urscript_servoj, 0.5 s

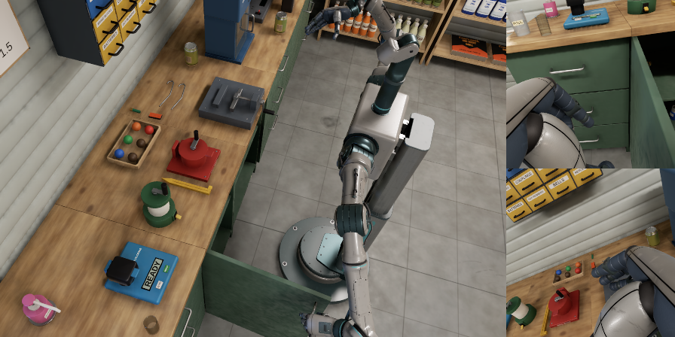R joints 155 89 87 126 -31 -88 117, 350 -168 896, 11 88 -46, 97 -20 -15, 93, tips 15 -10 122, 21 103 119, 4 105 123, -13 105 119, -28 102 98. L joints 14 110 50 67 -147 105 41, 35 666 416, 25 -42 -87, -90 -42 -6, 24, tips 15 -18 122, 15 -78 123, 6 -36 87, -8 -31 78, -18 -32 70. Torso joints 829. Camera 136 1165 1804, 18 -57 -80, -92 -38 7
servoj([2.7046, 1.5609, 1.5108, 2.1910, -0.5468, -1.5428, 2.0477]) # right
rq_move(0) # right
set_thumb([0.015, -0.010, 0.122]) # right
set_index([0.021, 0.103, 0.119]) # right
set_middle([0.004, 0.105, 0.123]) # right
set_ring([-0.013, 0.105, 0.119]) # right
set_little([-0.028, 0.102, 0.098]) # right
servoj([0.2511, 1.9178, 0.8708, 1.1717, -2.5733, 1.8326, 0.7192]) # left
rq_move(189) # left
set_thumb([0.015, -0.018, 0.122]) # left
set_index([0.015, -0.078, 0.123]) # left
set_middle([0.006, -0.036, 0.087]) # left
set_ring([-0.008, -0.031, 0.078]) # left
set_little([-0.018, -0.032, 0.070]) # left
set_torso([0.829])

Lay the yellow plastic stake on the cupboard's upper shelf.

servoj([2.7047, 1.5599, 1.5106, 2.1905, -0.5465, -1.5428, 2.0478]) # right
servoj([0.3126, 2.1813, 0.9713, 1.7295, -2.2725, 1.6306, 0.5133]) # left
rq_move(223) # left
set_thumb([0.014, -0.020, 0.122]) # left
set_index([0.015, -0.074, 0.123]) # left
set_middle([0.006, -0.036, 0.086]) # left
set_little([-0.017, -0.032, 0.071]) # left
